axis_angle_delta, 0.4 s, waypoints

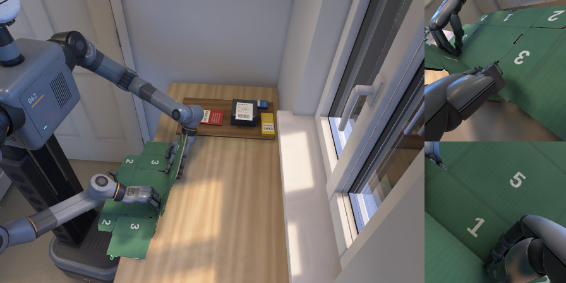R 456 -75 844, 41 9 -91, 88 20 42, 0, tips 16 45 122, 24 53 124, 6 50 124, -13 52 121. L 482 174 820, 2 8 -100, 19 98 9, 43, tips 60 -91 67, 34 -148 89, 6 -152 102, -22 -146 96. Base. Camera 818 -642 1896, -16 65 -74, 97 24 0

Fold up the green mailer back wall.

right position: 2.9 1.6 0.0; rotation: 0.05 -0.03 1.00 1.1; gripper: 0.0; thumb: 0.4 2.4 -1.2; index: -0.1 -1.5 -0.7; middle: 0.0 -0.7 -0.4; ring: 0.0 0.0 0.0
left position: 2.4 1.8 0.0; rotation: 0.22 -0.31 0.92 1.3; gripper: 4.2; thumb: 0.0 0.0 0.0; index: 0.0 -0.1 -0.2; middle: 0.0 0.3 0.3; ring: 0.0 -0.2 -0.4
base: 0.0 0.0 0.0
